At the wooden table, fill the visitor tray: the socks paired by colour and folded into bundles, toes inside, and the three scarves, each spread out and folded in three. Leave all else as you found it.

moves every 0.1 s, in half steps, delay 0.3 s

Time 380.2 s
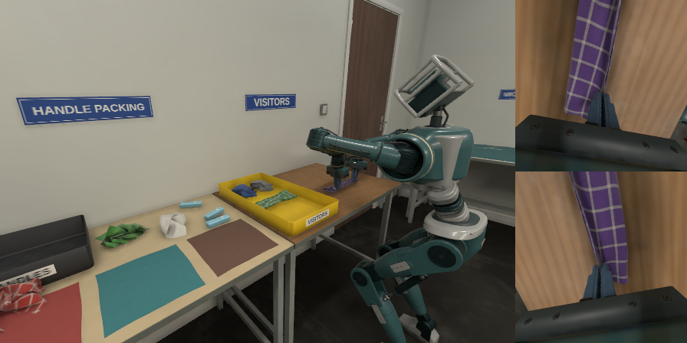C517 R642619580489599493439499579003e718559606 L605619551509599508561500421002e561539489

R488454516506502502500 L488454516505498504500
R487454518505500504500 L487454518502498504500e505474496
R487456520505500504500 L484456521502500504500e507474500
R484458521505500504500 L484460521505500504500
R483462522503500502500 L483462522505500504500
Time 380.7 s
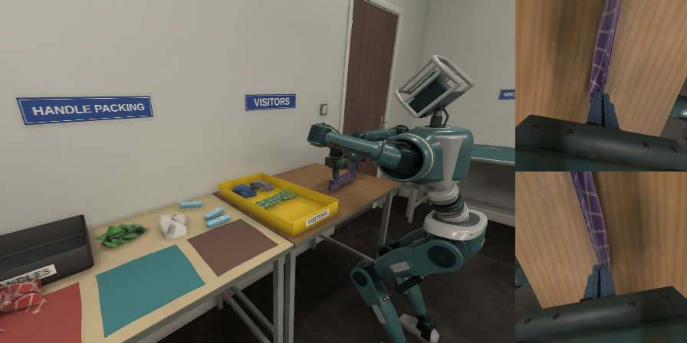C517 R638606584488599495439496579002e717553606 L602605556507599510562504422002e562533487

R482462524503500502500 L482462524503500502500
R481464526505502504500 L482464527503498502500
R480464527 L480466527505498504500
R478466529503500502500 L478466529505500504500
R477468530505500504500 L479468532505500504500
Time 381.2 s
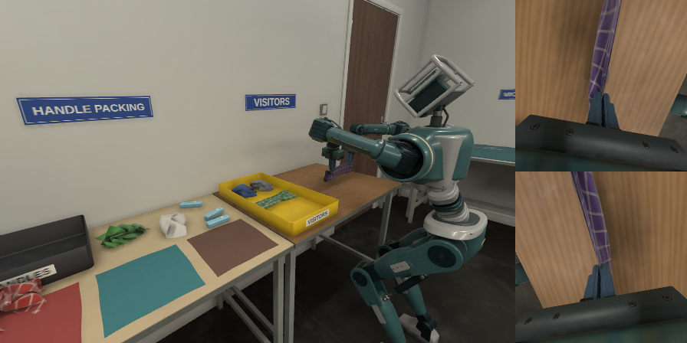C517 R634595590485599499440492579002e715548606 L597594562505599514562508422002e564529488

R476468532505502504500 L478470533
R475470534505500504500 L475470534503500502500
R476474532 L476474532505500504500
R486484519503500502500 L484484521
R495494506
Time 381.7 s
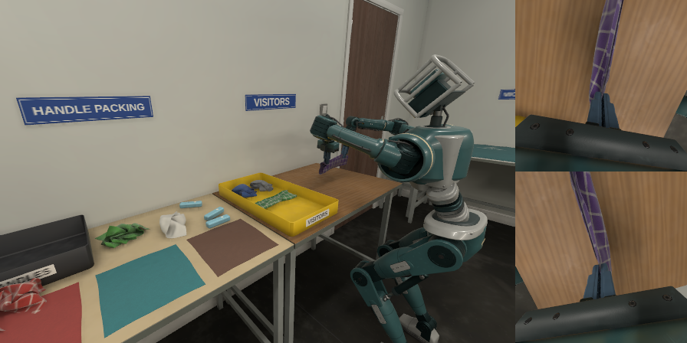C517 R628587598483599502441488580002e710544605 L591586569502599517562512422002e566527491

hold
hold
hold
hold
hold
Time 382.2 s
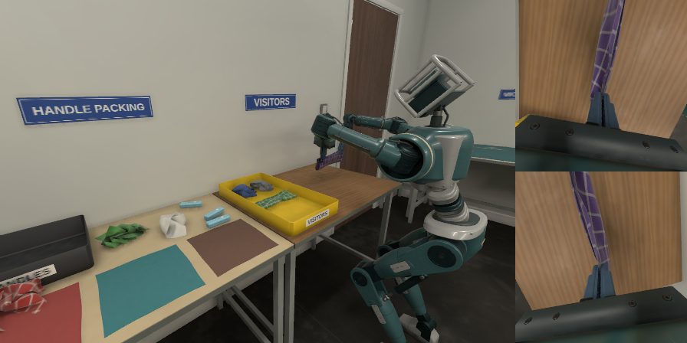C517 R625584601482598504440486579002e709543605 L589583573501598519562514423002e566527492

B500501500
B499504500
L500500500 B499507500
B498509500
B497512500
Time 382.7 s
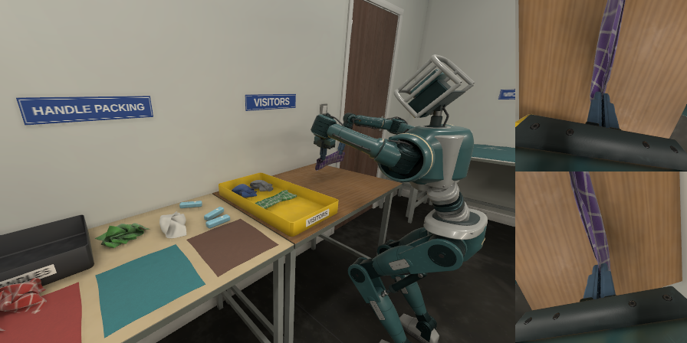C517 R625584601482598504440486579002e708543604 L588583573501598518562514423002e566527491

B497515500
B497518500
B496520500
B495523500
B495525500
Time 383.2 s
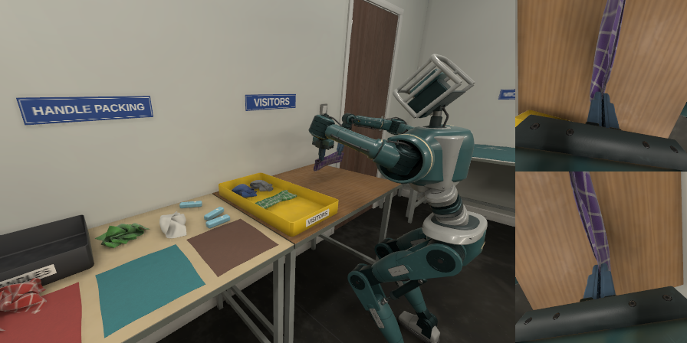C517 R621584596482598504440486579002e703543599 L584583568501598519562514423002e561527486

B494527500
B494529500
B494531500
B493533500
B493535500
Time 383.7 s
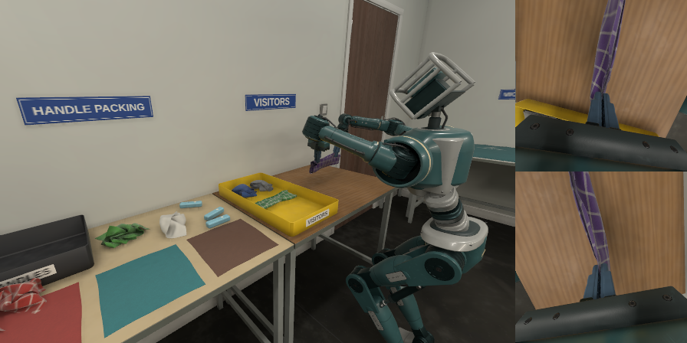C517 R612584586482598504440486579002e694543587 L575583557501598518562514423002e552527475

B493536499
B492537499
B492538500
B492538500
B492539500
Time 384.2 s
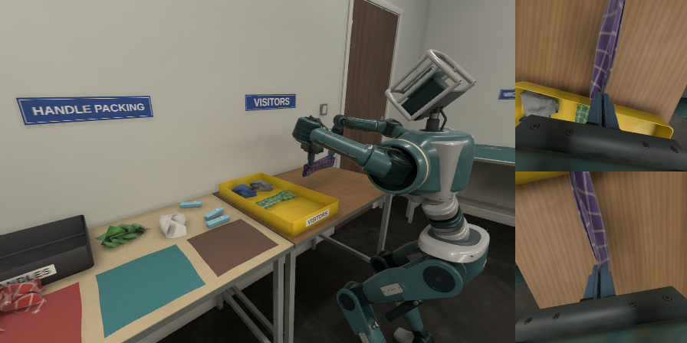C517 R598584569482598504441486579002e681543572 L561583541501598518562514423002e539527460

B492539500
B492539500
B492539500
B492538500
B492537500
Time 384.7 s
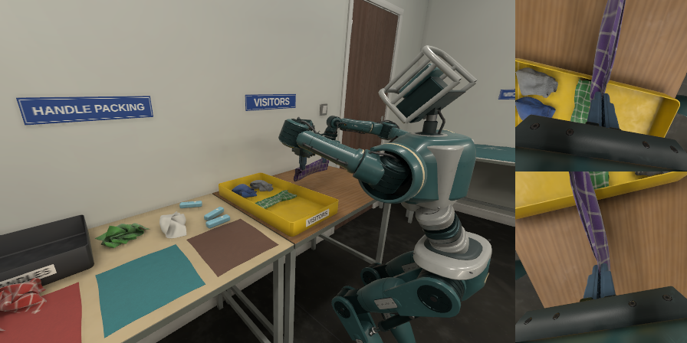C517 R583584553482598504441486579002e667543556 L547583524501598519562514423002e525527443

B493536500
B493536500
B493535500
B493533499
B494530499
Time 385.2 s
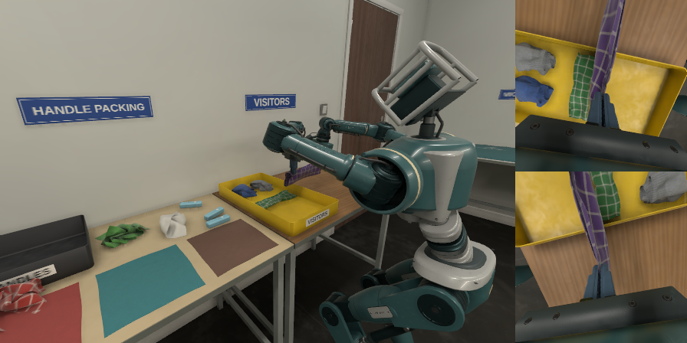C517 R571584538482598504441486579002e653543540 L535583510501598519562514423002e511527427

B494529500
B494527500
B495525500
B495522500
B496520500
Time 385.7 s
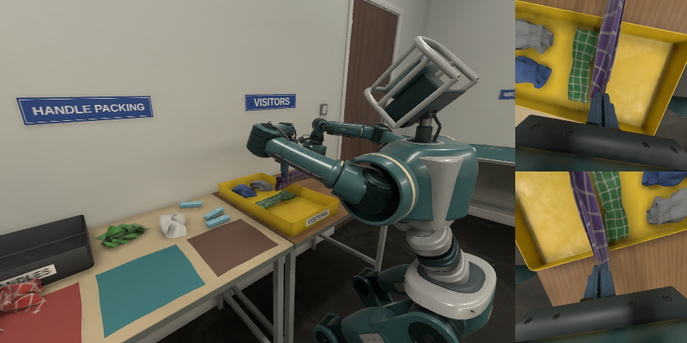C517 R560584525482598504441486579002e642543527 L523583497501598518562514423002e500527414

B497517500
B497515500
B497512500
B498509500
B499505500
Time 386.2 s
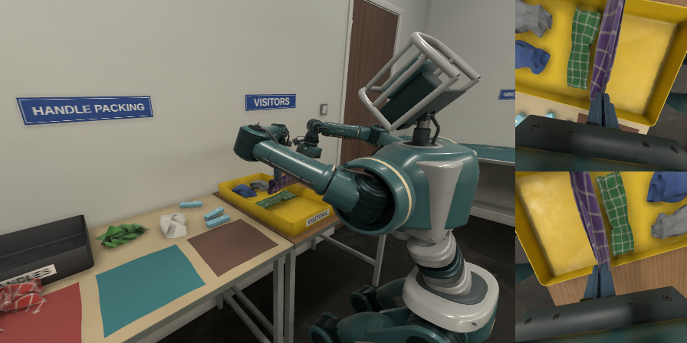C517 R552584516482598504441486579002e635543519 L516583488501598519562514423002e493527406

B500503500
hold
hold
hold
R499504502 L499504502
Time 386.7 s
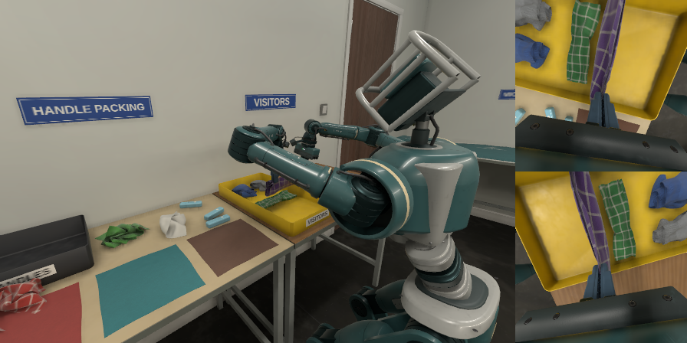C517 R550584513482598504441486579002e633543517 L513583485501598519562514422002e491527404

R492522507 L492522507
R486542512 L486542515
R484550515 L485550516
R488550513 L488548513
R491546508 L490546510
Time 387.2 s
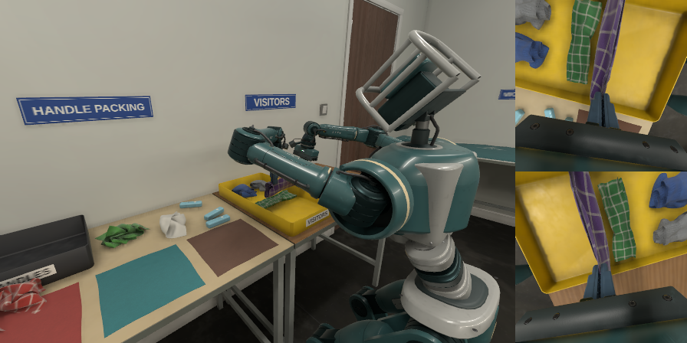C517 R548589515482598504441486579002e632545517 L512588487501598518562514422002e491529406

R494548505 L494548508
R495548504500502500500 L498548503
R499546502 L502546501
R500544500 L501544498
R500542500 L501542498501500498500
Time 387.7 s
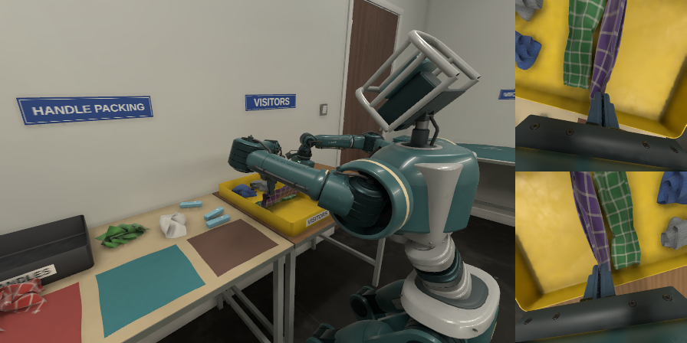C517 R546603517482598504441486580002e630552517 L509603489501598518562514422002e490536408

R502540497 L502538497
R505536494 L505536494
R510532490 L507532490
R510528487 L510528487e498504499
R510524487 L510524487498500499500
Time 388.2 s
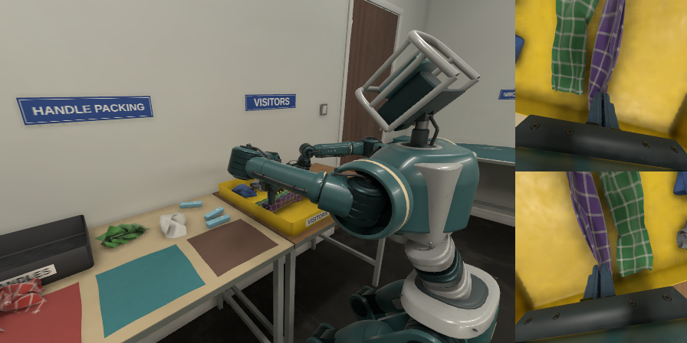C517 R546614516482598504441486580002e631557517 L510613488501598519562514422002e489541409

R508520489497498498500 L508518489498500499500
R507516490495498496500 L507516488497500498500
R507512490495500496500 L506512489495500496500
R505508494 L505508494
hold
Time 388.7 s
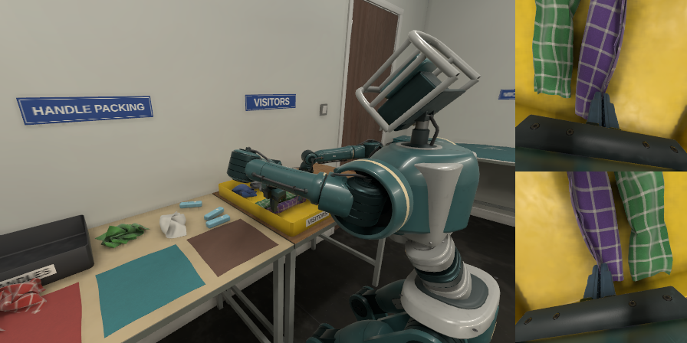C517 R549620513483599502440488579002e632560517 L512619485502598517562512422002e488543408

R500500500
hold
R501500498500500500510 L500500500500500500510
R502500497500500500507 L502500497500500500507
R504502495498500499513 L505500494498500499513
R505502494 L505500494
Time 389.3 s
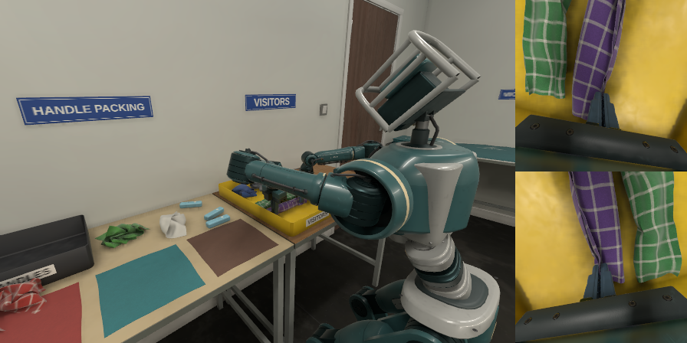C517 R550621512484599501441490580005e633560517 L513620484503599516562510422005e488544409

R506500492498500499515 L505502494498500499518
R506500492497498498500 L506500492497500498500
R506500492497498498508 L506500492495502496507
R506500492497500498500 L505500494
R505500494497500498506 L505500494497500498506
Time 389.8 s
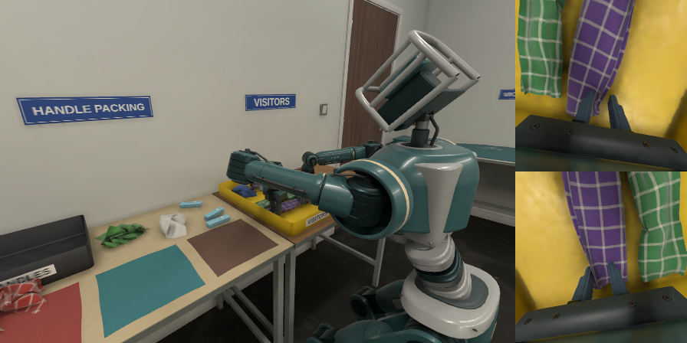C517 R551621510486599499440492579031e633561517 L515620482505599514562508422031e488544408

R505500494497500498500 L505500494497500498500
R504500495497500498505 L505500494497500498506
R504500495 L505500494
R504500495498500499505 L504500495498500499504
R504500495 L501500496
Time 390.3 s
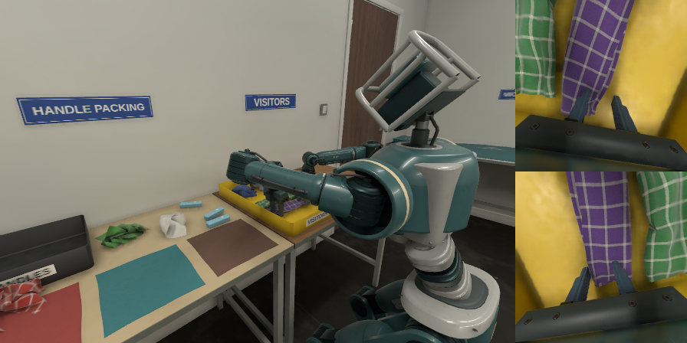C517 R552621509488599496440496580046e633561517 L516620481507599511562504421046e488544408

R504500495 L501500496
L502500497
hold
hold
hold
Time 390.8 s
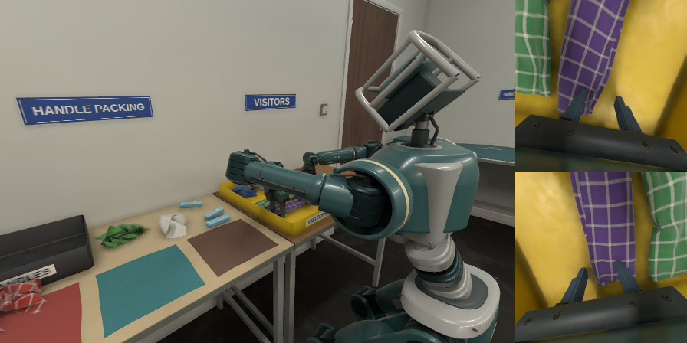C517 R553621508488599496440496580051e634561517 L517620479508599510562503421050e488544407

hold
R502496497 L503500492
R505494494 L508500483
R506492492 L510500477
R508494489 L510498477
R511496486 L511498478
R513496482 L512498477
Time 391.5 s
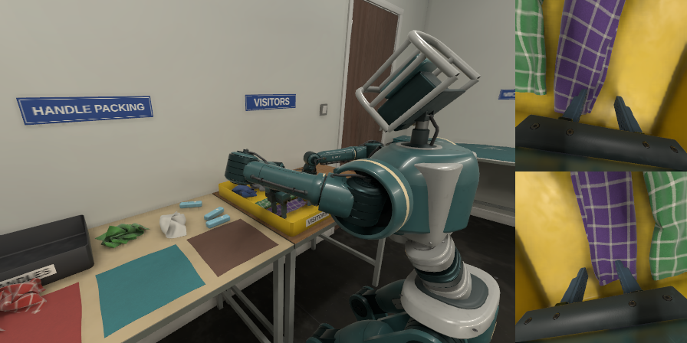C517 R554620506488599496440496580051e635560517 L518620476508599510562503421050e487543405

R516496479 L511498478
R517494478500500500497 L512494481
R518482479 L512482484
R517468480 L510464487499500502495e500476490
R516454482e510472503 L507448488e503466490
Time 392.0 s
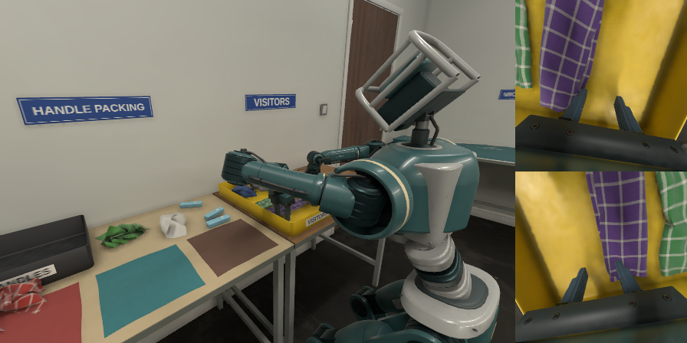C517 R558618501488599496440496580048e638560518 L522619470508599511562504421050e485542402

R516444485498498499496 L507440488e500466483
R516442489 L507440488e500470483
R516444492500500500500 L506442489500502500497e502472484
R516446495 L503444490
R517446498502500501497 L501444488502500501500
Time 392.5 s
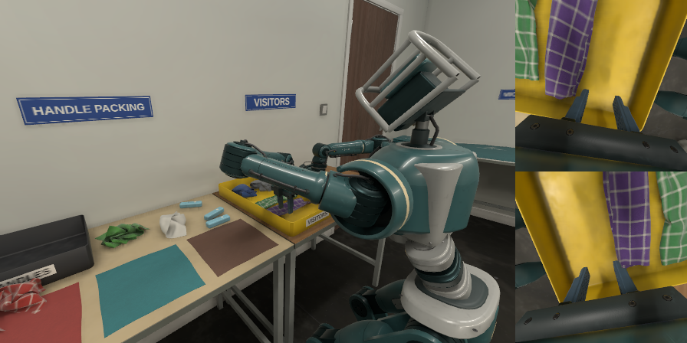C517 R562606497488599495439497579044e641553518 L524606467507599511562504421045e485534398

R518444499503500500500 L501444486
R520444500502500501500 L501446486500500503500
R520442503503500502500 L498446486502500504500
R518446506 L497448488
R510466503 L499468492
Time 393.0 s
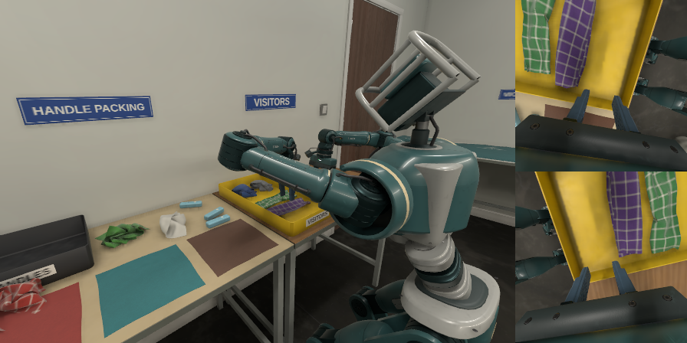C517 R567590496487599497440495579041e646546518 L525590464506599512561505421042e486528393

L500490497500498500500
hold
hold
hold
B500501500
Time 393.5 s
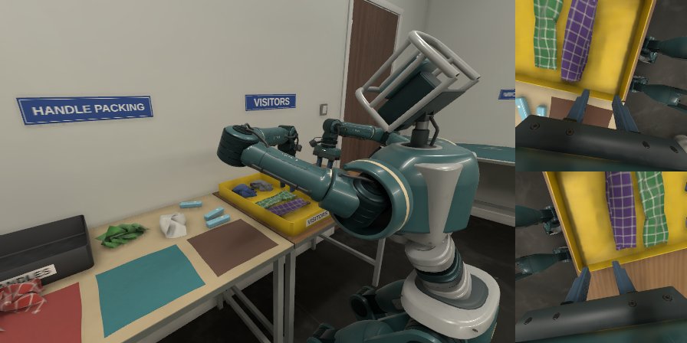C517 R570583497486599498440493579041e648543518 L524583462505599513562507422042e486525390

B500502500
R500500500 B500504500
B500506500
B500507500
B500509500
B500510500
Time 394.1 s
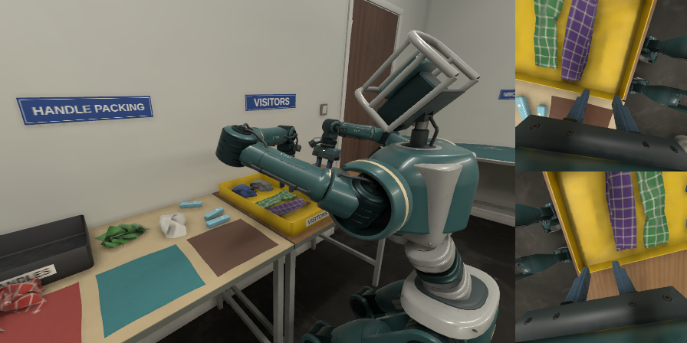C517 R568583496486599498440493579041e647543517 L523583461505599513562507422042e485525389

B500512500
B500514500
B500515500
B500516501
B500518501
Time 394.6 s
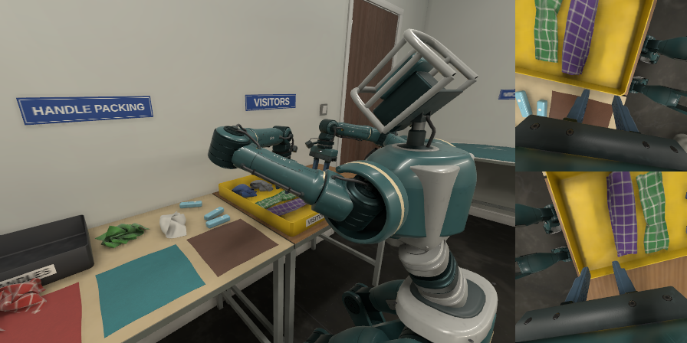C517 R563583492486599498440493579041e642543513 L518583457505599513562507422042e480525385

B500520500
B500521500
B500522500
B500524500
B500525500
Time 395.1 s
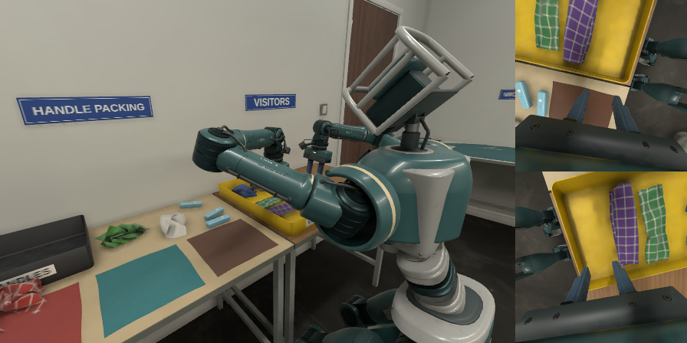C517 R556583486486599498439493579041e634543507 L510583451505599513562507422042e472525379

B500526500
B500527500
B500529501
B500530501
B500531500
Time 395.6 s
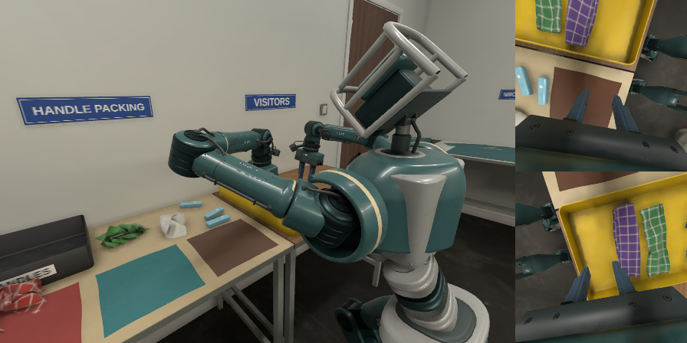C517 R545583478486599498439493579041e623543498 L499583442505599513562507422042e461525370

B500532500
B500533500
B500534501
B500535501
B500535500
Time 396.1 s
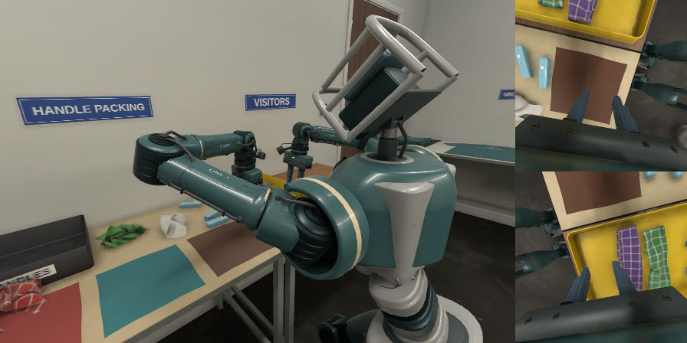C517 R529583466486599498439493579041e609543488 L484583430505599513562507422042e447525359

B500536500
B500537500
B500538501
B500538501
B500539500
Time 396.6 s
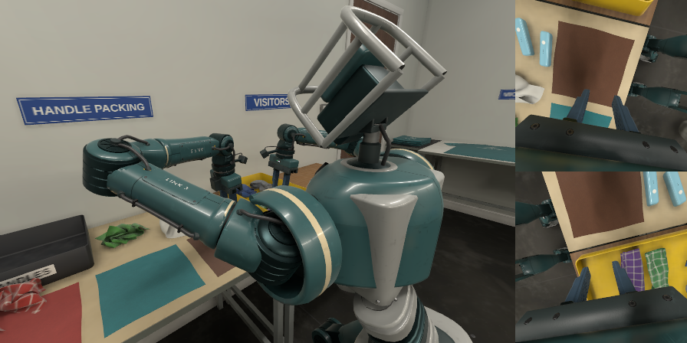C517 R515583455486599498439493579041e593543475 L469583419505599513562507422042e431525347

B500539500
B500539500
B500540501
B500540501
B500540500
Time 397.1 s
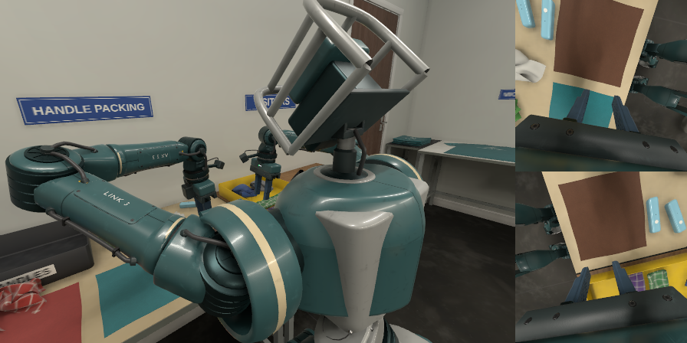C517 R496583440486599498439493579041e576543462 L451583405505599513562507422042e414525334

B500541500
B500541500
B500541501
B500540501
B500540500
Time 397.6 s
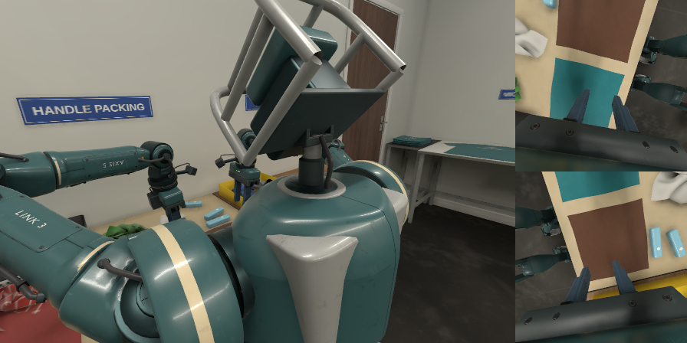C517 R480583427486599498439493579041e558543448 L434583392505599513562507422042e397525320

B500540500
B500540500
B500539501
B500539501
B500539500
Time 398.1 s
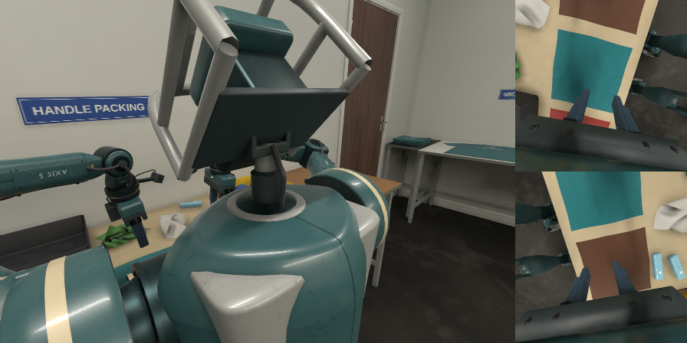C517 R462583413486599498439493579041e540543435 L417583378505599513563507422042e379525306

B500538500
B500537501
B500537501
B500536500
B500535500
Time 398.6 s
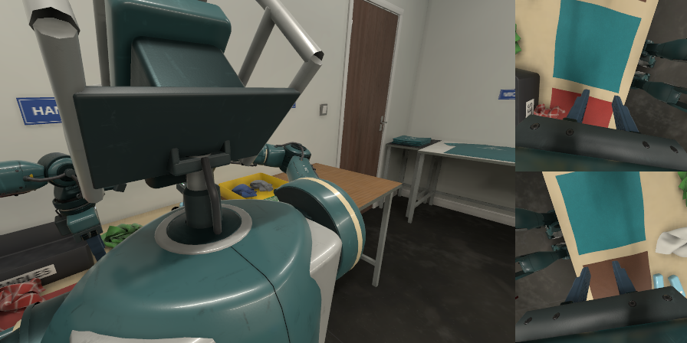C517 R444583399486599498439493579041e523543422 L398583363505599513563507422042e363525292

B500535500
B500534500
B500533500
B500532501
B500531501
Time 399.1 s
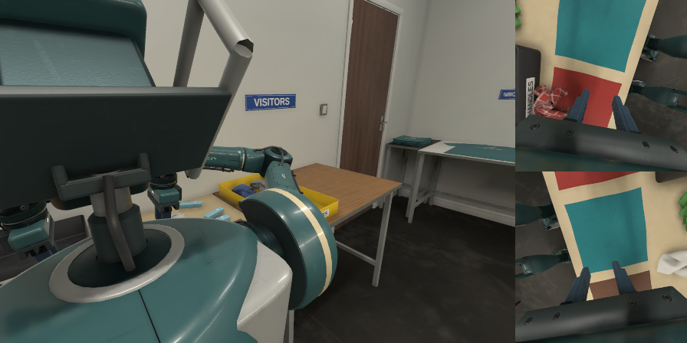C517 R430583388486599498439493579041e508543410 L385583353505599513563507422042e347525280

B500529500
B500528500
B500527500
B500526500
B500525500
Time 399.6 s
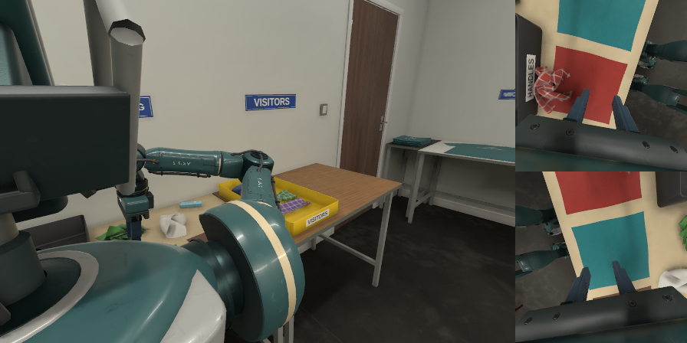C517 R415583377486599498438493579041e494543399 L370583341505599513563507423042e334525269

B500524501
B500522501
B500521500
B500519500
B500518500
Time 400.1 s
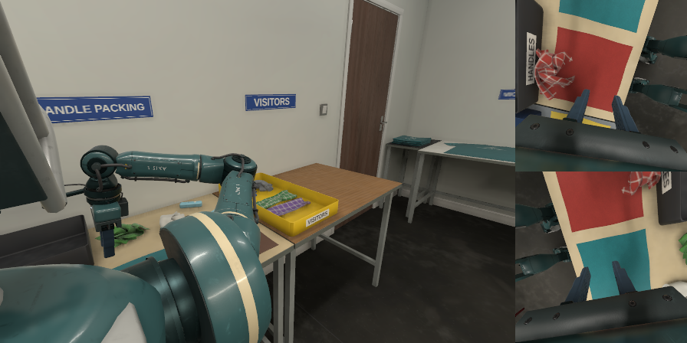C517 R406583369486599498438493578041e483543391 L361583333505599513563507423042e324525261

B500516500
B500515500
B500513500
B500512500
B500510500
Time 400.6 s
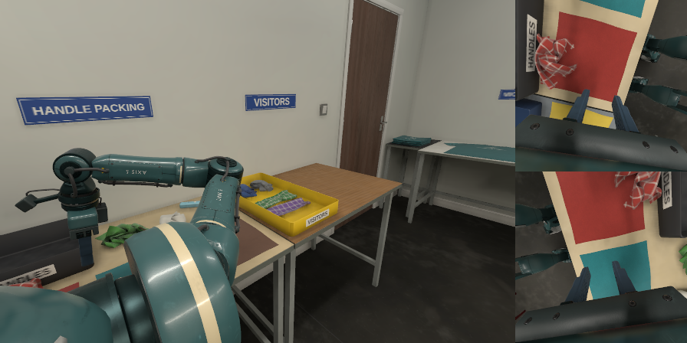C517 R398583363486599498438493578041e476543385 L353583328505599513563507423042e316525255

B500509500
B500507500
B500505500
B500504500
hold
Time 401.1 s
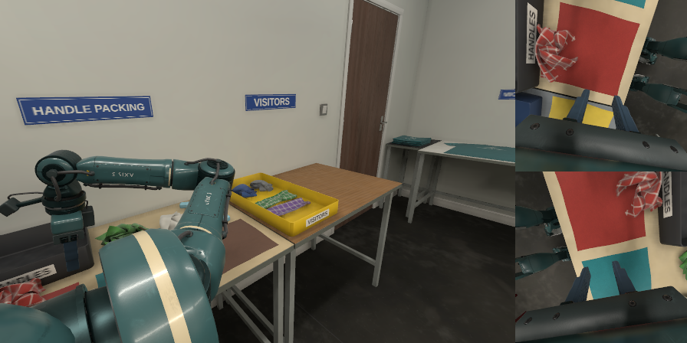C517 R394583360486599498438493578041e472543382 L349583324505599513563507423042e312525252

hold
hold
L502506504502488494497
L502512507507476488500
L504514508508470486500
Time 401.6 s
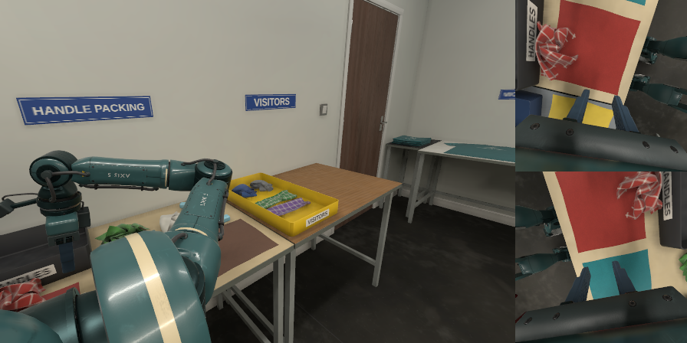C517 R393583359486599498438493578041e471543381 L348583324505599513564507423041e311525251

L504514508510470487500
L503516510510472487500
L503516510509472489500
L503516510510472490500
L504516511512472491500
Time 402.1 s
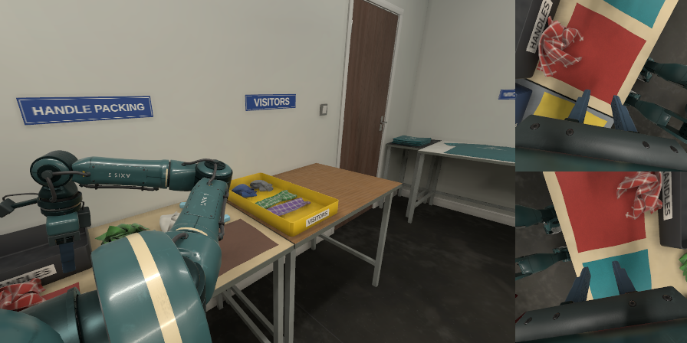C517 R393583359486599498438493578041e471543381 L349587326512596524583504444039e309528247

L503516510512472491500
L503516510510474493497
L501516511510474493500e501496496
L503516512510474493500e500498497
L503516512512474494500
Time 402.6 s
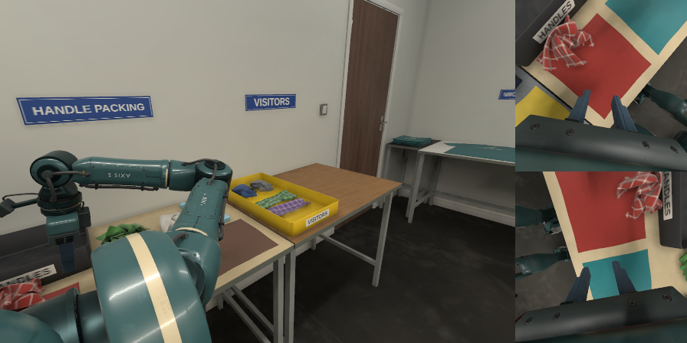C517 R393583359486599498438493578041e471543381 L350591329511593536594502466036e308531245

L503518512511474496500
L501518511512474497500
L503520512512474497500
L502520514512474497500
L502518514513474500500
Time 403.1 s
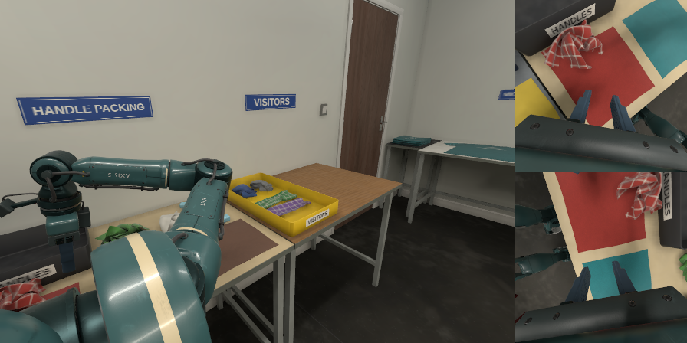C517 R393583359486599498438493578041e471543381 L350597333504587549600500493036e307532245

L502518514513472500500
L501520516513472500497
L501522516513472503500e508514539
L501520516513470503500
L499520517513470503500
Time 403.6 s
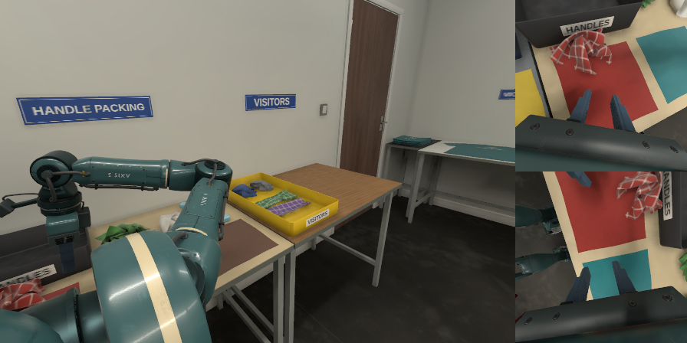C517 R393583359486599498438493578041e471543381 L350601336491581558599499516034e307536251

L499522517512470504500
L499522517511468506500
L500522520511468506500
L500522520511468506500e529522560
L499522517511470506500
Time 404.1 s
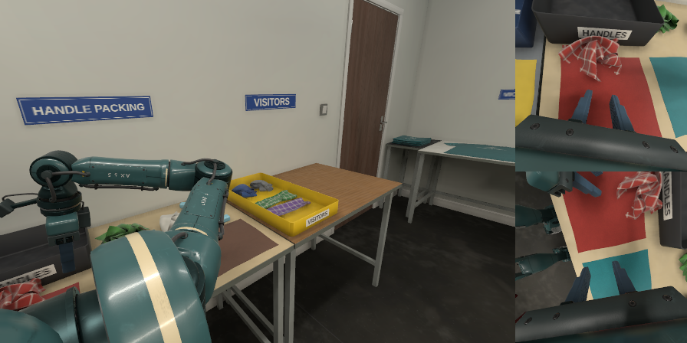C517 R393583359486599498438493578041e471543381 L350607341470573561590500543033e311542265

L500512510508482503500
L500504503503494502500
hold
hold
L494518505503500502497
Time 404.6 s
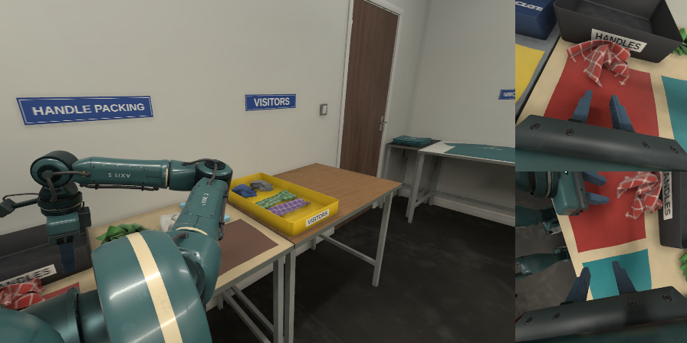C517 R393583359486599498438493578041e471543381 L350612344455567559579500561033e316547275

L489536511505500504500
L487538517505500504500
L484528521506500502500
L483520522
L482514524
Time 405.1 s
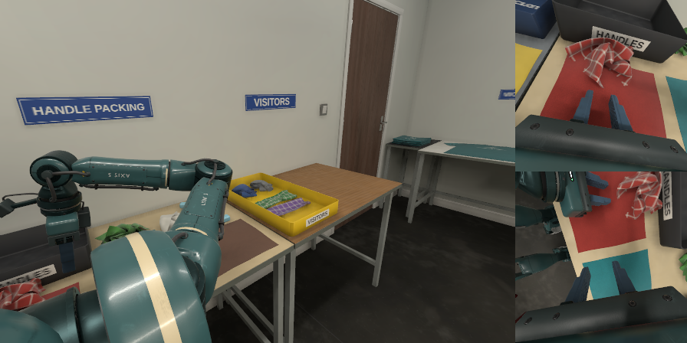C517 R393583359486599498438493578041e471543381 L348617347453564561579501561030e317552277

L484508523
L487502520e502496504
L489500517e500494503
L491500515e502496501
L491502511e500500503
